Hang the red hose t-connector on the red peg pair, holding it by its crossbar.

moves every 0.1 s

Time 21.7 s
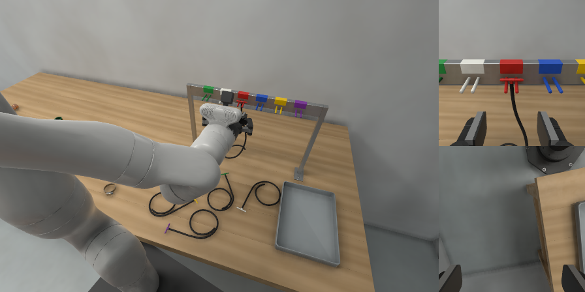C544 R626597283500600500413500549085e559523243 L512593380529526592595500470047e436516289

hold
hold
hold
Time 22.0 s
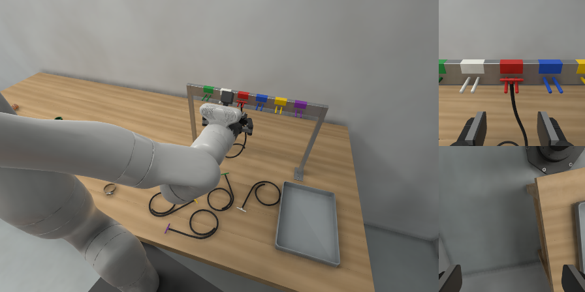C544 R626597283500600500413500549085e559523243 L512593380529526592595500470047e436516289

done
